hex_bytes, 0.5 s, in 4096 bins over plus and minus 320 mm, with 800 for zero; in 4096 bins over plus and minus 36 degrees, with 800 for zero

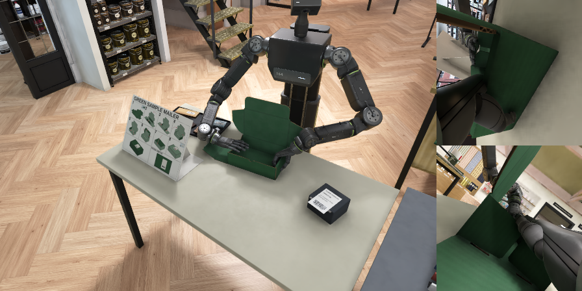R 51 1008 1208, 55 80 -24, 67 -59 -44, 22, tips 37 90 62, 22 121 81, 3 129 85, -15 122 82, -34 103 72. L 244 997 1067, -22 87 -45, 87 -4 -50, 5, tips 9 -34 102, 18 -51 104, 4 -52 104, -11 -51 103, -22 -51 91. Base. Camera 1023, -3 62 78, 100 5 0

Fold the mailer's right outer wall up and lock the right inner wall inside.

8028007FF800800800AC78097FB8058008008008008008008008008007FD8007FC80D7FF80F800800800FFF7FD81C80A8027F6804800800800800800800800800800800800800
